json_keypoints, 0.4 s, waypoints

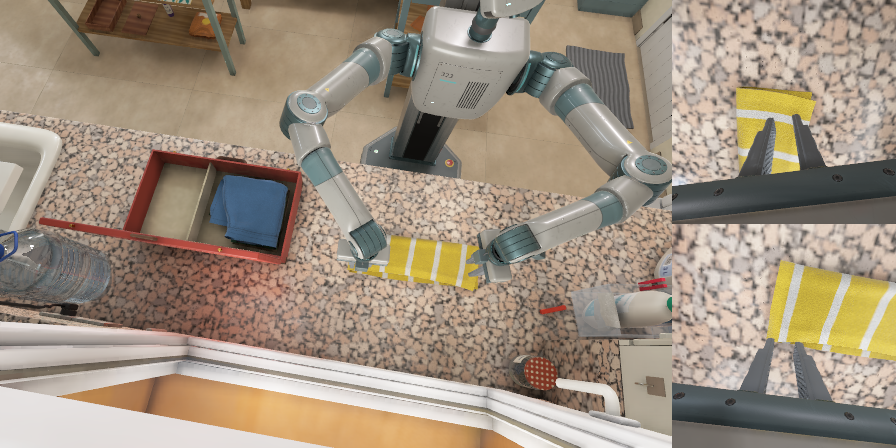R 714 -222 972, 0 1 -100, -5 100 1, 30. L 665 103 972, 1 -1 -100, 97 24 1, 26. Base. Camera 940 -261 1987, -31 -5 -95, -17 98 1
{"right": {"points": [714.2, -222.9, 1092.3, 715.5, -247.1, 972.1, 713.0, -197.5, 972.4]}, "left": {"points": [664.3, 103.3, 1091.9, 687.5, 108.2, 972.0, 642.8, 97.1, 971.8]}, "base": [0.0, 0.0, 0.000]}

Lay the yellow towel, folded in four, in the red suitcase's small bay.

{"right": {"points": [724.1, -160.2, 1106.1, 709.4, -185.0, 987.0, 708.2, -135.3, 987.1]}, "left": {"points": [595.5, 74.3, 1104.4, 625.0, 80.2, 986.0, 591.5, 48.6, 985.0]}, "base": [0.0, 0.1, 0.000]}
